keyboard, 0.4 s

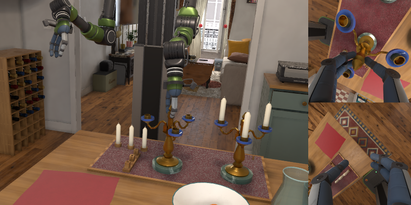R -411 215 1347, -13 94 -32, -63 17 76, 51, tips 0 -35 145, 12 33 146, -12 33 146. L 89 383 1123, -1 98 20, 9 20 -98, 18, tips 0 18 145, 12 -16 146, -12 -17 146. Base. Camera 632, 2 30 96, 100 -6 0

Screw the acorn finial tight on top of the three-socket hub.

R> x1 L> x1 thumb 0 17 6 index 0 -11 3 middle 0 -15 5
